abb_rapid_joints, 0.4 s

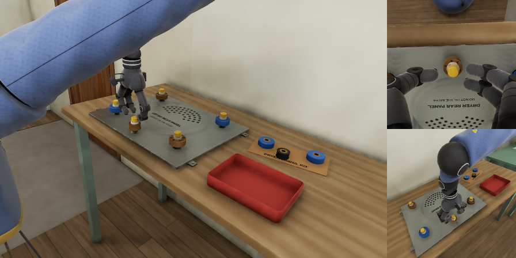R joints 122 20 -106 123 -70 22 103, 575 26 66, 1 0 -100, -1 100 0, 46, tips 0 -35 159, 15 33 160, -15 33 160. Torso joints 515. Base. Camera 140 -768 466, 60 66 -45, 76 -65 6
MoveAbsJ [122.4,19.8,-105.5,123.0,-69.8,22.4,102.7], vmax, fine, tool0;
g_MoveTo 45.7;
Set_thumb [0.0,-35.0,158.7];
Set_index [15.2,33.2,159.7];
Set_middle [-15.2,33.2,159.7];
Set_torso [514.5];
Set_base [0.0,0.0,0.0];

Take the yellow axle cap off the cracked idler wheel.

MoveAbsJ [121.4,19.5,-106.5,123.4,-69.0,20.6,103.0], vmax, fine, tool0;
g_MoveTo 46.0;
Set_thumb [0.0,-34.6,158.5];
Set_index [15.2,33.6,159.8];
Set_middle [-15.2,33.6,159.8];
Set_base [0.1,0.2,0.0];
